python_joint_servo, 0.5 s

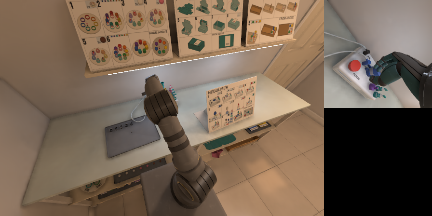R joints -23 40 -31 84 2 25 1, 627 -36 167, -4 -28 -96, 100 -7 -2, 22, tips 13 23 104, 20 57 105, 6 57 105. Torso joints 586. Base. Head -19 49. Camera 14 134 735, 63 -21 -75, -32 -95 0
arm.servo_j([-0.403, 0.695, -0.536, 1.460, 0.042, 0.444, 0.016])
arm.gripper.move(0.022)
arm.move_thumb(0.013, 0.023, 0.104)
arm.move_index(0.020, 0.057, 0.105)
arm.move_middle(0.006, 0.057, 0.105)
torso.move(0.586)
base.move(0.000, 0.000, 0.000)
head.move(-0.329, 0.849)

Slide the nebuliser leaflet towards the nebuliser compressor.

arm.servo_j([0.029, 0.269, -0.282, 1.733, 0.272, 0.607, -0.590])
arm.gripper.move(0.026)
arm.move_thumb(0.013, 0.020, 0.105)
arm.move_index(0.020, 0.058, 0.106)
arm.move_middle(0.006, 0.058, 0.105)
